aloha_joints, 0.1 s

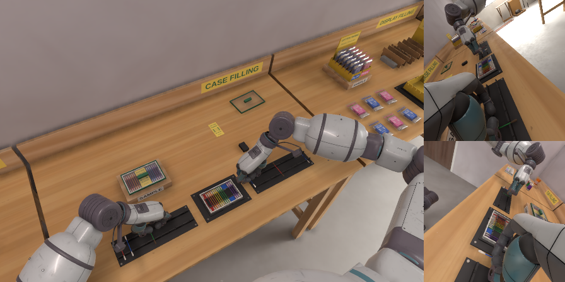R joints 126 74 -94 112 118 -64 -54, 619 -305 34, -3 -1 -100, 10 100 -1, 0, tips 24 50 133, 28 65 135, 9 56 79. L joints 103 51 -66 116 97 -68 -27, 629 78 34, -1 -1 -100, -5 100 -1, 0, tips 24 -45 134, 27 -72 135, 9 -54 93. Torso joints 283. Base. Camera 200 160 1025, 51 -35 -79, -53 -85 3
[1.805, 0.885, -1.160, 2.024, 1.688, -1.180, -0.476, 0.00, 0.024, -0.045, 0.134, 0.027, -0.072, 0.135, 0.009, -0.054, 0.093, 2.200, 1.291, -1.645, 1.947, 2.067, -1.111, -0.950, 0.00, 0.024, 0.050, 0.133, 0.028, 0.065, 0.135, 0.009, 0.056, 0.079, 0.283, 0.000, 0.000, 0.000]

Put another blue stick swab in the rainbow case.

[1.788, 0.967, -1.141, 2.018, 1.746, -1.194, -0.564, 0.00, 0.024, -0.045, 0.134, 0.027, -0.072, 0.135, 0.009, -0.054, 0.092, 2.209, 1.233, -1.659, 1.978, 2.037, -1.058, -0.870, 0.00, 0.025, 0.055, 0.131, 0.029, 0.061, 0.133, 0.009, 0.056, 0.079, 0.282, 0.000, 0.000, 0.000]
